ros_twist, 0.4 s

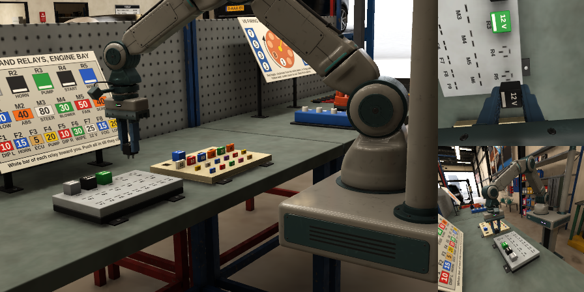R 634 149 961, -1 -1 -100, 100 -2 -1, 27. Base. Camera -342 1062 1247, 59 -78 -22, -80 -60 -4

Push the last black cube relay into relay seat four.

twist: {linear: {x: -0.012, y: 0.099, z: -0.061}, angular: {x: 0.00, y: 0.00, z: 0.00}}
gripper: {position: 0.017}
cmd_vel: {linear: {x: 0.000, y: 0.000}, angular: {z: 0.000}}
